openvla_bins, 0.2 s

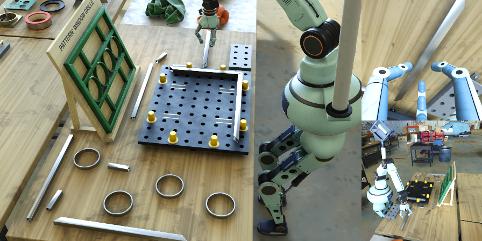R 134 -385 2009, 1 75 67, 99 6 -9, 46, tips 0 -31 147, 26 15 146, -27 16 146. Base. Camera 1098, -1 -75 -67

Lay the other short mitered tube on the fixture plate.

128 136 134 128 128 131 83 128 128 128 128 128 128 128 128 128 128 128 128
